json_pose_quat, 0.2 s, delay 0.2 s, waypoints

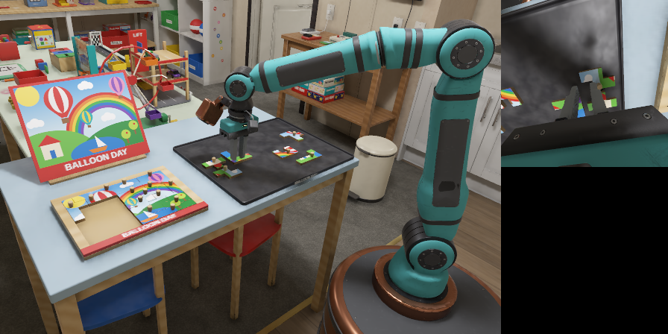R 356 543 852, 0 1 -100, -38 92 1, 22. Camera -649 838 1422, 82 -28 -50, -29 -96 6
{"arm": {"position": [0.356, 0.543, 0.852], "rotation": [0.000, 0.196, -0.981, -0.004], "gripper": 0.022}}

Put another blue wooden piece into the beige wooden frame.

{"arm": {"position": [0.408, 0.402, 0.842], "rotation": [-0.001, 0.197, -0.980, 0.000]}}
